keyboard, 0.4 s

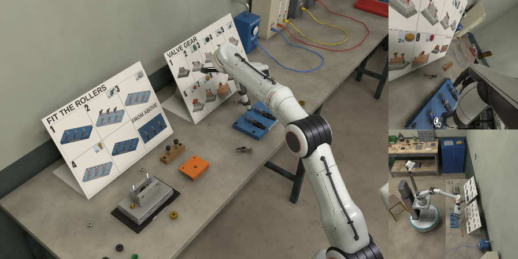R 231 1000 1305, 32 94 -10, 44 -5 90, 58, tips 21 13 177, 21 122 178, 9 62 105, -14 57 94, -31 56 84. Base. Camera 1099, 0 67 75, 100 0 0

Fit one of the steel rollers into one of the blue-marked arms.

> a66 r5 s46 i1 j3 x25 thumb 1 12 -17 index 2 -17 -21
